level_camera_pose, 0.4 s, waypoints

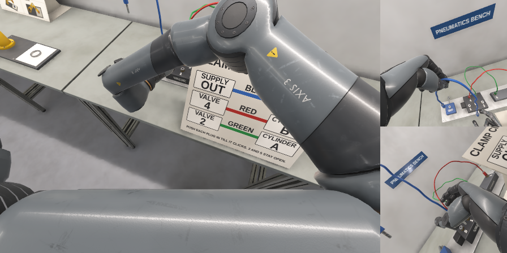R -104 350 500, -16 4 99, 98 -5 16, 43, tips 17 17 123, 26 76 124, 6 76 125, -13 40 67. L -160 57 596, 33 94 -6, -24 3 -97, 0, tips 16 -43 124, 24 -51 125, 6 -46 124, -14 -43 57. Base. Head 0 62. Camera 559, 0 88 47, 100 0 0
R474588375484504599598495516043t500500500i500500500m500500500r500500500 L460514399533594494476503403000t500500500i500500500m500500500r500500500 B500500500 E500500

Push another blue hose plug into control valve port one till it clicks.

L462514397533594494476503403000t506470485i498518492m500513491
